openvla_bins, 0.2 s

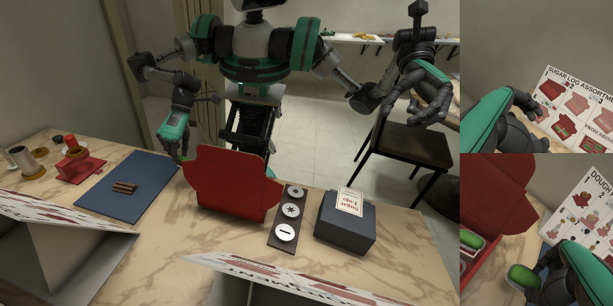R -151 12 655, -1 80 61, -38 56 -74, 12, tips 15 28 124, 15 65 126, 7 45 63, -10 43 56, -22 42 51. L 339 -75 426, -68 73 5, -50 -52 69, 34, tips 15 -22 124, 24 -71 126, 6 -71 125, -10 -40 66, -21 -39 60. Base. Camera 512, 0 -80 -61

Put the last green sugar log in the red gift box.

165 130 126 132 119 135 0 128 128 128 128 128 128 128 128 128 128 128 128 128 128 128 128 128 128 128 128 128 92 128 128 128 128 128 128 128 128 128 128 128 128 128 128 128 128 128 128
